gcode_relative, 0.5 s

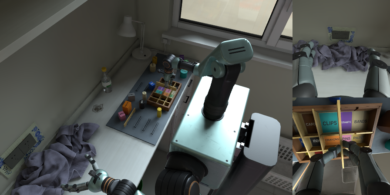R 402 -588 91, 1 -9 -100, 1 -100 9, 0, tips 0 -7 145, 12 7 147, -12 8 146. L 481 246 316, 98 0 -19, 0 -100 0, 126, tips 0 75 145, 12 -74 147, -12 -74 147. Base. Camera 42 473 1210, 30 -60 -74, -90 -44 -1

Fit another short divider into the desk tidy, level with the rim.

T1 G91 G1 X-0.2 Y-0.9 Z-2.5 A-0.3 B0.2 C-0.2 S0.0
